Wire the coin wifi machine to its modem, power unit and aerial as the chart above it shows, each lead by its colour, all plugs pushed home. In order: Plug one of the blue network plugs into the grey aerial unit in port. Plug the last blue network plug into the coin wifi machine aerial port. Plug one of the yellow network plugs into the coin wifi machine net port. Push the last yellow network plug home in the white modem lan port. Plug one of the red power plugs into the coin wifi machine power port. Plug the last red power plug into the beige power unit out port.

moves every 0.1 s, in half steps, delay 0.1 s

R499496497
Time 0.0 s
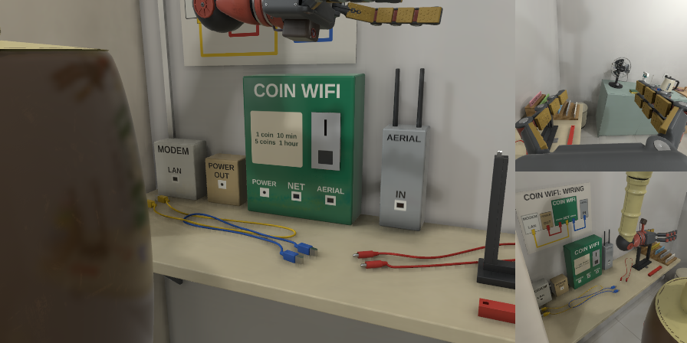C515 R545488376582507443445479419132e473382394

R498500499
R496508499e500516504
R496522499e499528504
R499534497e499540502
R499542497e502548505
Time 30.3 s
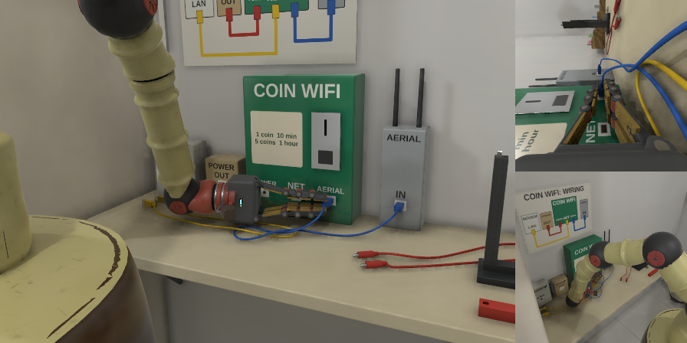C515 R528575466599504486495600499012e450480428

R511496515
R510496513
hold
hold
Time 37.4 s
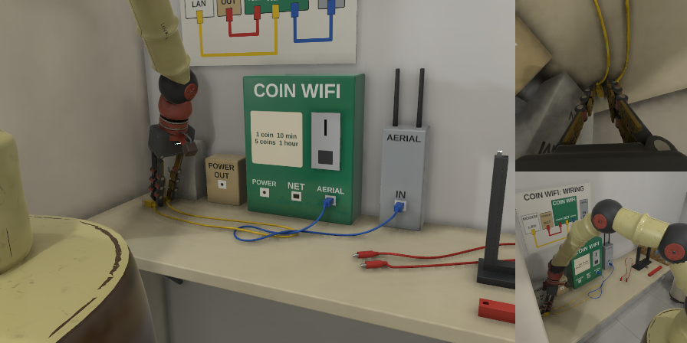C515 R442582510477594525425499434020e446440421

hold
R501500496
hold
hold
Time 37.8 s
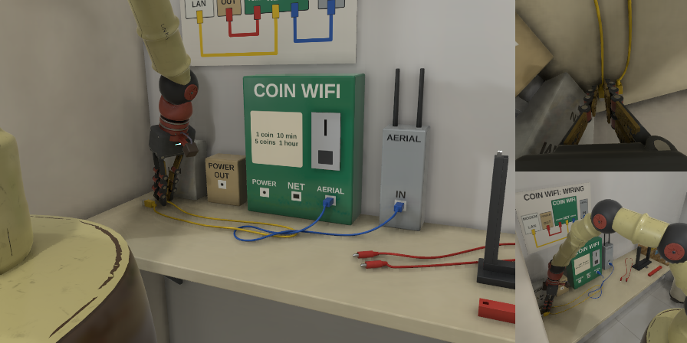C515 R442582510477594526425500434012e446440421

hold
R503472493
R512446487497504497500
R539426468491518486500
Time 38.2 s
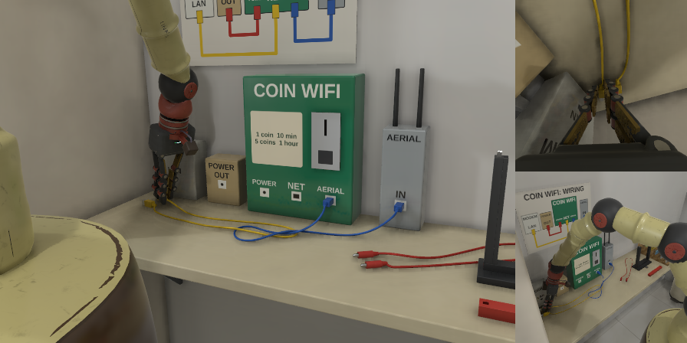C515 R442579509477594526425500434012e446439420

R568432443483532474500
R591448429483538467500
R602468422486540464500
R605484421490540461500
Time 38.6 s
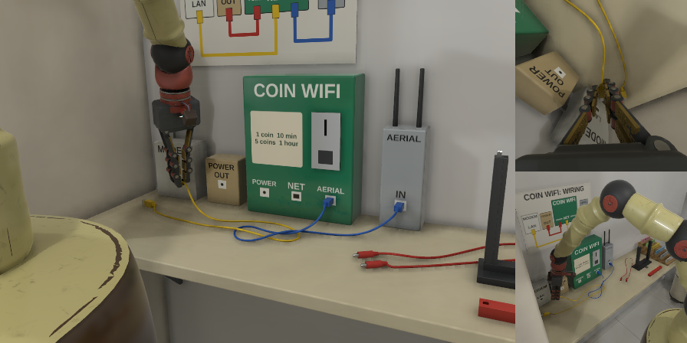C515 R459567496502598519412511454012e445423411

R604490423492538456500
R595494428494536450500
R589498434497534447500
R579500443500530446500
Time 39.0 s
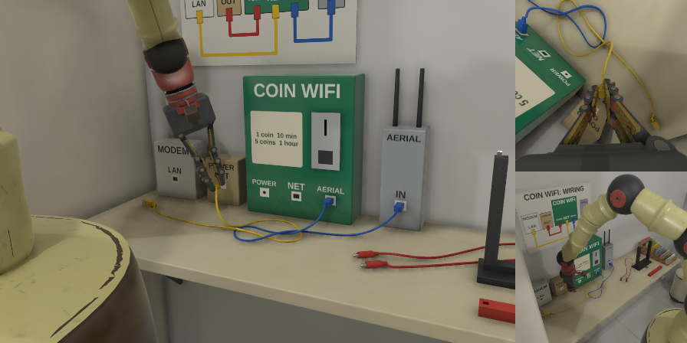C515 R477566483532594511410534474012e444421407

R571502451501528444500
R564504459501526442500
R558506463504522441500
R552506467504518441500
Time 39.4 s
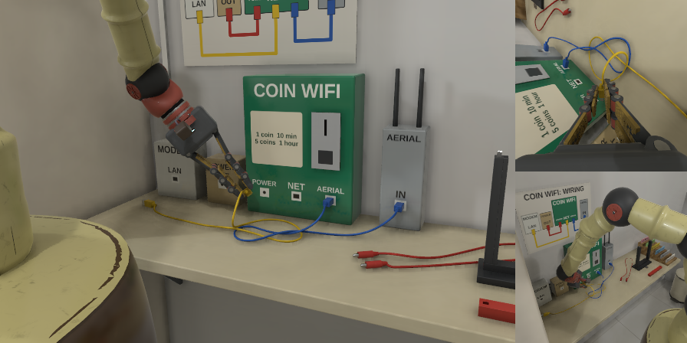C515 R491568473566576502425565490012e439429409

R549506468505516439500
R543508472505516439500
R540512475507514440500
R535514482507512445500
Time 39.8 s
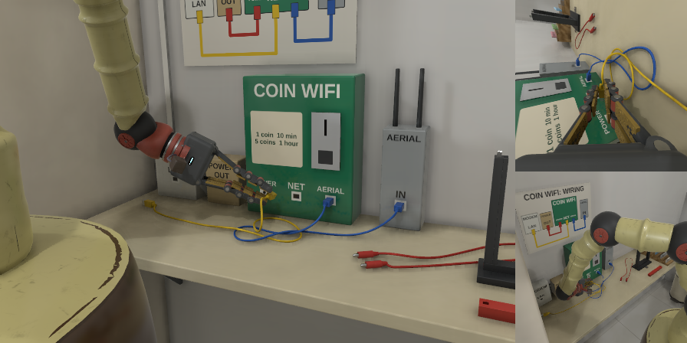C515 R500570468590543494457590499012e436446417

R530516484507510451500
R523516492504506463500
R517518496501502475500
R510510497501502487500
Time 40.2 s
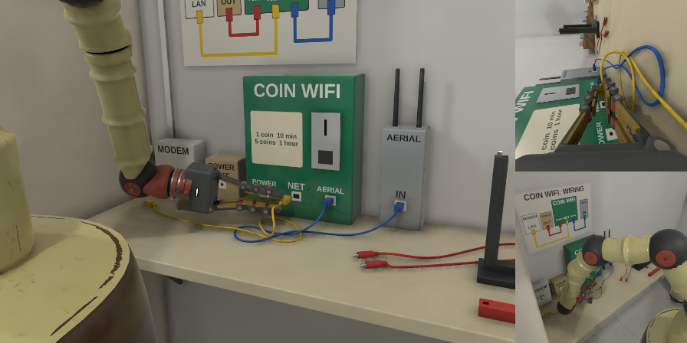C515 R506573466598514489486599504012e435467426

R503504497502500494500
hold
hold
hold
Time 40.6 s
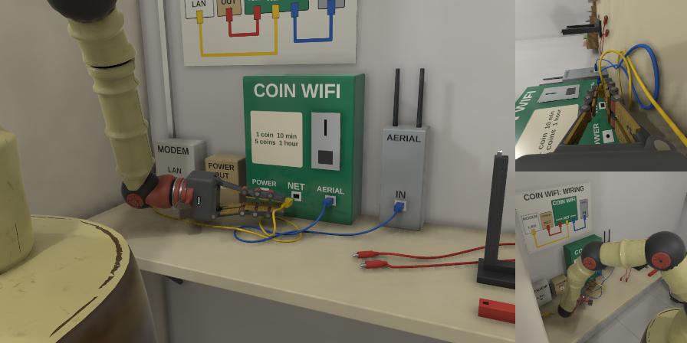C515 R507575466599511489490599505012e436473427

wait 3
R502496501499500497500
R502498505497500497500
R503500510496500494500
R503498510496500494500
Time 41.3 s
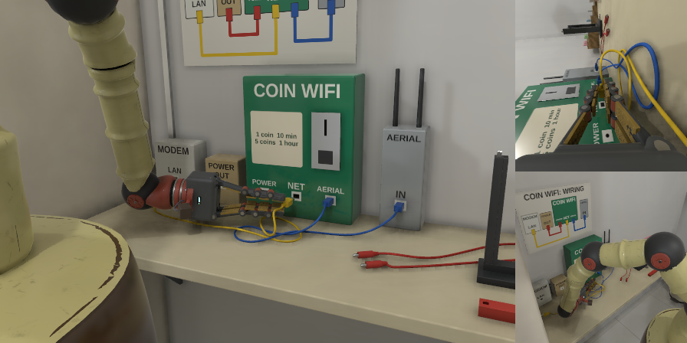C515 R507575467599509489491600504012e436474428

R503498510496500494500
R503496510498500495500
R503498508
R505498509501498498500
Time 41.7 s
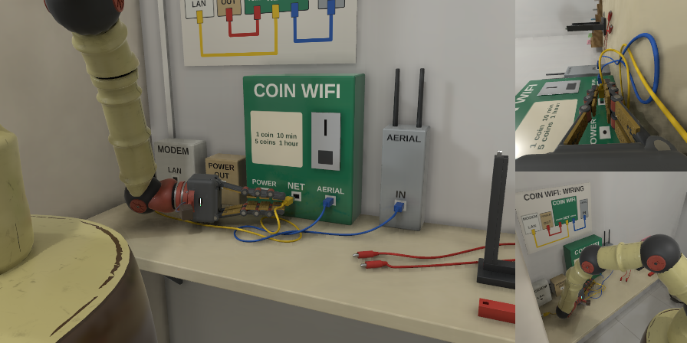C515 R507575469599505488495600501012e436478430

R509496506
R510498502
R511498500
R508498501
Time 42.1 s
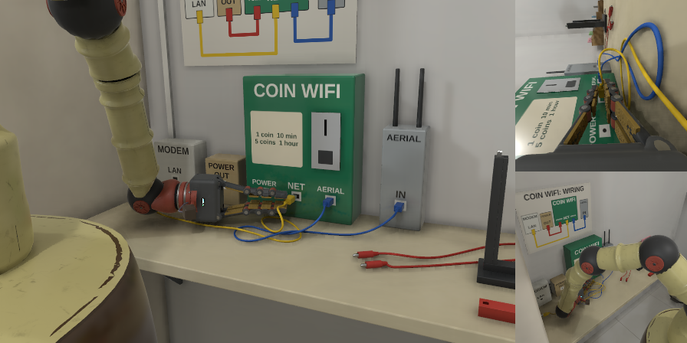C515 R509575471599504489496600501012e437479430

R506496502
R506496502
R506496502
R506496502
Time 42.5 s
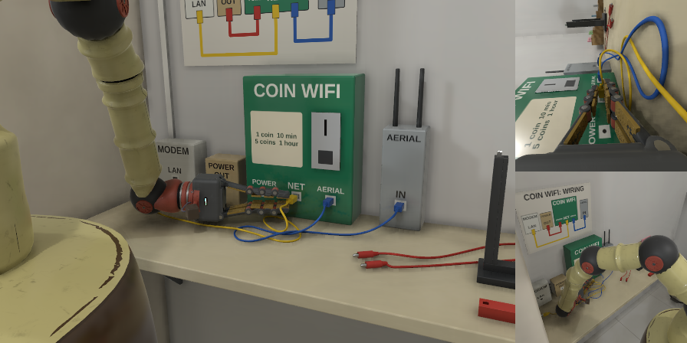C515 R510575472599504489496600501012e437479430

hold
hold
R508496507
R512496513
